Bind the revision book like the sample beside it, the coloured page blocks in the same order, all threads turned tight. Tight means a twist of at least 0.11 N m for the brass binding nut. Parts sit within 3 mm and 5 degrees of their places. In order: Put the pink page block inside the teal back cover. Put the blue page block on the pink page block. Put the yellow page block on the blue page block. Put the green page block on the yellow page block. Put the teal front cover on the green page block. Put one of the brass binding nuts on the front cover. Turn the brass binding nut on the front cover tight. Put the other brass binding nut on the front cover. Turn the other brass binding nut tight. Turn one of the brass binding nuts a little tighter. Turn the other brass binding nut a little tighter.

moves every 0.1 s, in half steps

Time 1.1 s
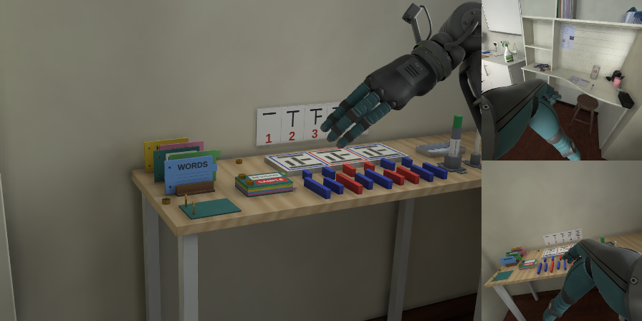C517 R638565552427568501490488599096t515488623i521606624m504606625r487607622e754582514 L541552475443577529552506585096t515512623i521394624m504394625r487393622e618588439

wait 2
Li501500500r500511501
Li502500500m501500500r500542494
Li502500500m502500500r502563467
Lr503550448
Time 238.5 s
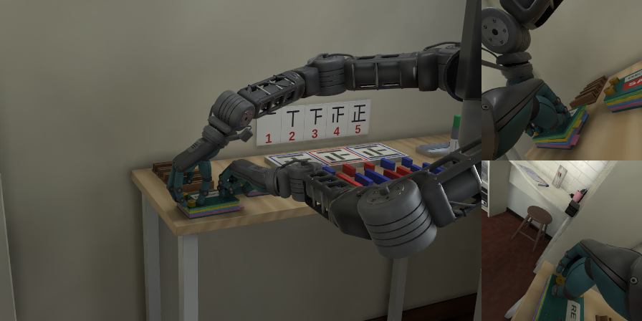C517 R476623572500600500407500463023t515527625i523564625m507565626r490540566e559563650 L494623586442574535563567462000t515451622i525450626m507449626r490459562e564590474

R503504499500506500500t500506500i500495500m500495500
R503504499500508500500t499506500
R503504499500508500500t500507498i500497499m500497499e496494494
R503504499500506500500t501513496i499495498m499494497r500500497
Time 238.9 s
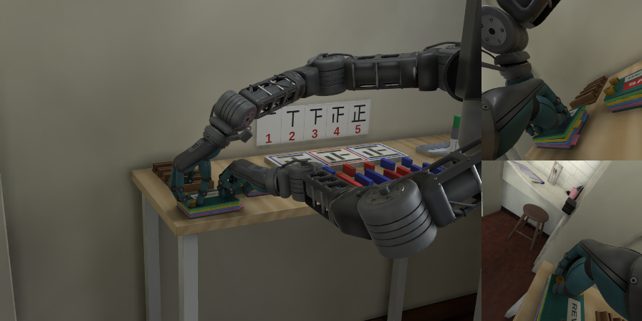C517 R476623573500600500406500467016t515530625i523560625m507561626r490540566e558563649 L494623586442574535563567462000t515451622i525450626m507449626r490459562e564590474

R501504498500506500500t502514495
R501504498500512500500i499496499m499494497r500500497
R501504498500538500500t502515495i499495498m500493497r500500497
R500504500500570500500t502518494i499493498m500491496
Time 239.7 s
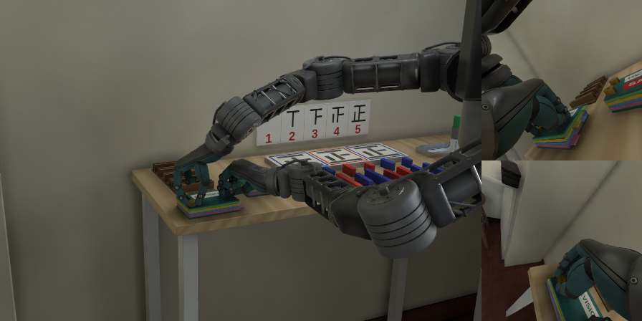C517 R476623572500600500410500544010t510533623i523556624m506561625r490541558e554564634 L494623586442574535563567462000t515451622i525450626m507449626r490459562e564590474

R501506503501592498500t509512497i500499499m500493497r500501498
R503506503501588498500t511512497m500493497
R508506502501558498500t504509497i500502500r500501499
R510506503t498508497i500499500m499490496r500501499
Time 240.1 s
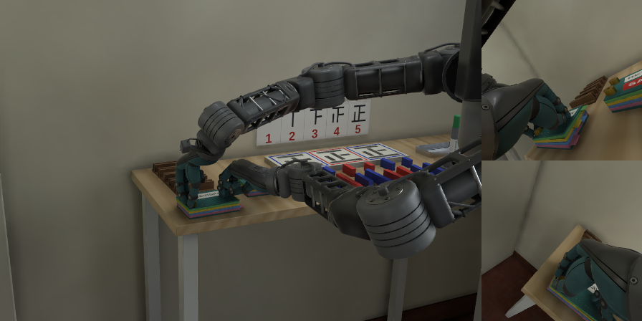C517 R475623572499600500448500585007t520537623i523556623m507562625r490542556e552565617 L494623586442574535563567462000t516452622i525450626m507449626r490459562e564590474

Rt496510497i499497500m499486495
Rt496514496i499495499m499485494
Rt497512496i499497499m499489495
R508506501501498498500t499505498i500499499m500496498
R508504501501494498500t500499500i500502500m500502500
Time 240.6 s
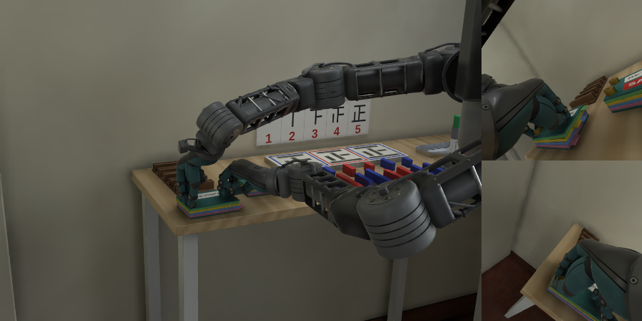C517 R475623573499600500449499586007t520536624i523555624m506561625r490543556e552565616 L494623586442574535563567462000t515452622i525450626m507449626r490459562e564590474

R506504500501490498500t500497500i500504500m500504500
R506502500500490500500t499495500i500505500m500505500
R504502501498490499500t496492500i500509501m500506500r500498504
R504502501498486499500t496493500i501510501m500506500r500497506
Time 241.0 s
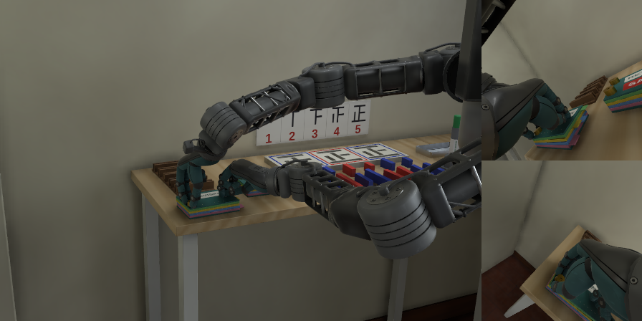C517 R476623573499600500444499583016t520532624i523560624m506565625r490543556e552565619 L494623586442574535563567462000t515451622i525450626m507449626r490459562e564590474

R502500501500462500500t496496501r500497507
R503500499500432500500i500503501m500503501r500499506e504486573
R502500501500412500500
R503500499500406500500t499500500i500499500m500500501r500501502
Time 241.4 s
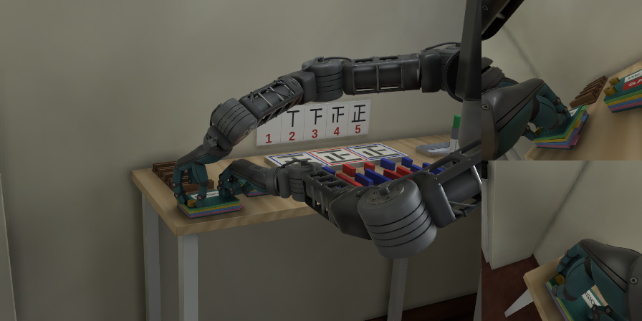C517 R476623573500600500413500550029t516526625i524569626m506570625r490540565e553563632 L494623586442574535563567462000t515451622i525450626m507449626r490459562e564590474

R503500499499404502500m500498500
R503500499499404502500r500500501e521494572
R503502499499406502500
R501502498497412501500e513492538
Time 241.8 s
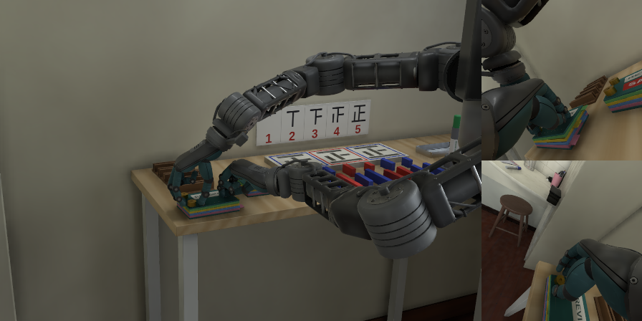C517 R476623572500600501402500481027t515526624i524568625m506568625r490540566e558562647 L494623586442574535563567462000t515451622i525450626m507449626r490459562e564590474

R500502500497440501500
Rt499499500
hold
R500502500500500500500t499499500
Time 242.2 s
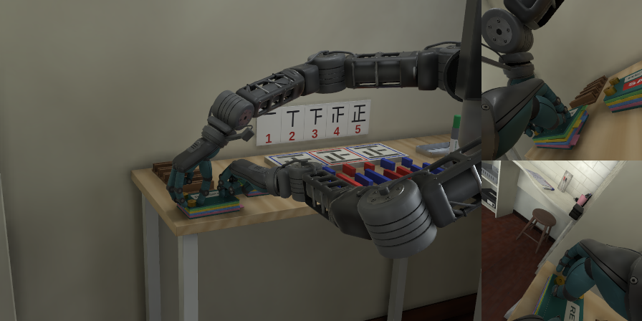C517 R476623572499600500410499456027t516526624i524568625m506568625r490540566e559562650 L494623586442574535563567462000t515451622i525450626m507449626r490459562e564590474

Rt499499500
hold
Rt499502500i500497500m500496500
R503502499500502500500t499504500i500496500m500495500
R503504499501506498500i500496500m500495500
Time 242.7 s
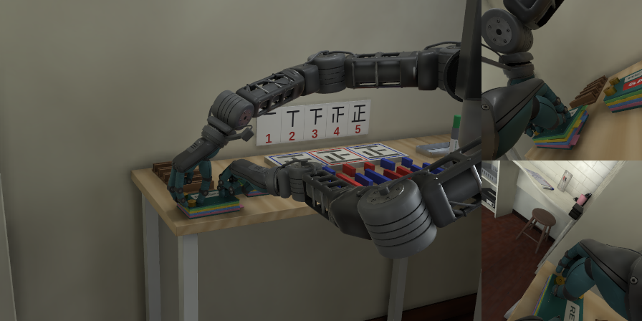C517 R476623572499600500410499456024t515527624i524566625m506565625r490540566e559562650 L494623586442574535563567462000t515451622i525450626m507449626r490459562e564590474

R503504499501506498500t500505500i500496500m500495500
R503504499500506500500t500505500i500496500m500496500
R503504499500508500500t500506500i500496500
R503506499500508500500t501506499i499498500m500498499
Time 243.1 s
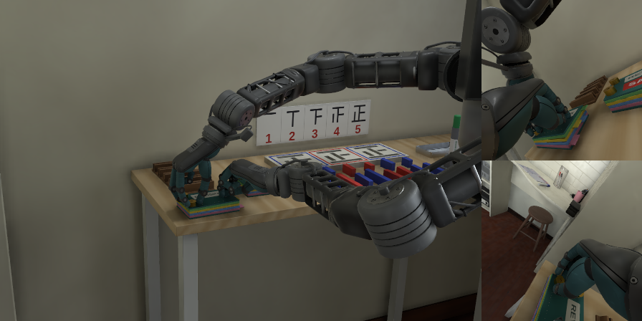C517 R476623573500600500408500462016t514530625i524560625m506561626r490540566e558562650 L494623586442574535563567462000t515451622i525450626m507449626r490459562e564590474

R503506499500506500500t502515495i499495498m499493497r500501498
R503506499500508500500t503521492i499493497m499490495r500500497
R503506499500534500500t502517494i499494498m500491496r500500497
R501506498500568500500t502519494i499493498m500490496r500500497e487496469
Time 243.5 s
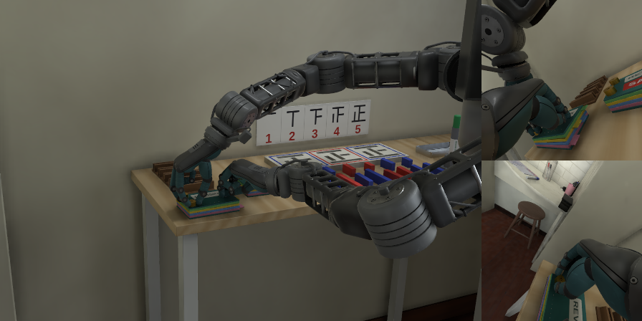C517 R476624573500600500402500480012t514533624i523558624m506560625r490540563e558562649 L494623586442574535563567462000t515451622i525450626m507449626r490459562e564590474

R501508498500586500500t503520493i498492497m499488495r500500497
R502510501500590500500i499494498r500500497
R503510503501590498500t506519494i499497499m499489496r500500497e481506429
R503512503501592498500t508518494r500501497e484506419
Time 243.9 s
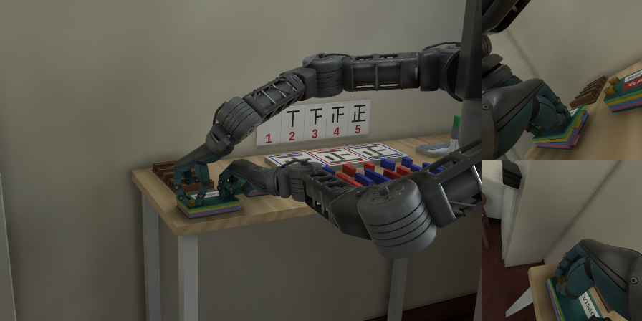C517 R476623572500600500406500535009t510533623i523556624m505560625r490540560e554562637 L494623586442574535563567462000t515451622i525450626m507449626r490459562e564590474

R504512501501592498500t509516495i499498499m500490496r500501497e487512410
R506512502501590498500t511515496m500491497e493514405
R506512502501562498500t511514496i500499499r500501499
R506512500t509513496m500492497r500501499
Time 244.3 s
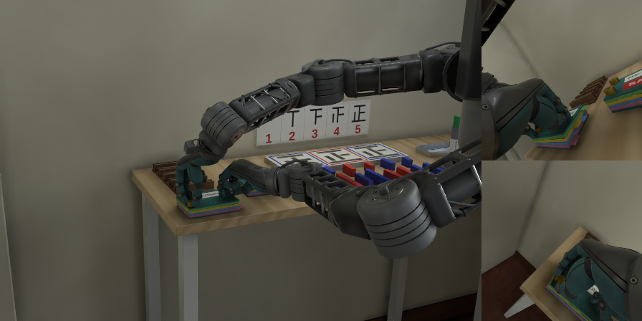C517 R475623573500600500443499582011t512533624i523557624m506560625r490542557e552563619 L494623586442574535563567462000t515451622i525450626m507449626r490459562e564590474

R506512500500506500500i499497499r500501499
Rt508516495i499496499m499491497r500501499
Rt508519494i498495499m499489496
R506512500499502497500
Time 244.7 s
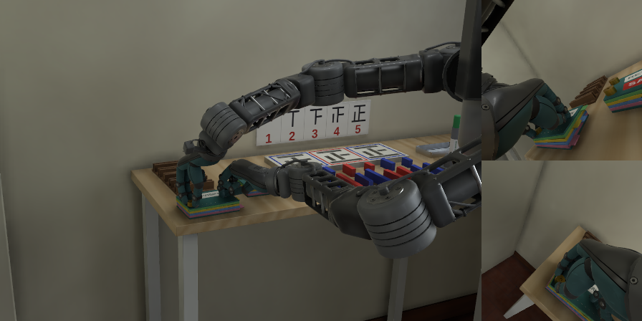C517 R475623573499600501443499582010t513533624i523557624m506560625r490543556e552563619 L494623586442574535563567462000t515451622i525450626m507449626r490459562e564590474

Rm500490496
Rt505512497i499496499m500493498
R504512499500504500500t501503499i500499499m500498499
R504512499500506500500t499498500i500501500m500502500
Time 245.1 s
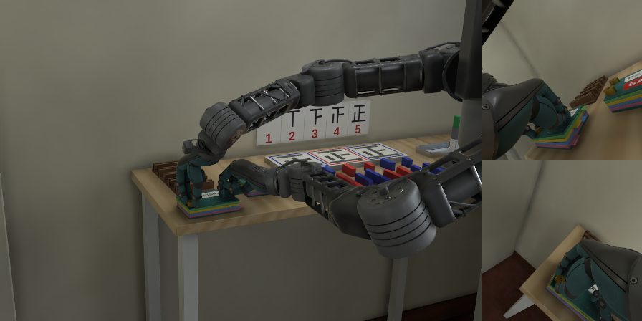C517 R475623573499600501445499583012t512532624i523558624m506560624r490543555e552563618 L494623586442574535563567462000t515451622i525450626m507449626r490459562e564590474

Rt500497500i500504500m500504500
R506506500499500497500t501494500i500508501m500507501r500499501
R506490502499490497500t502493500i500511501m500509501r500499505
R501478509500474500500t502495500i500512501m501509501r500499505
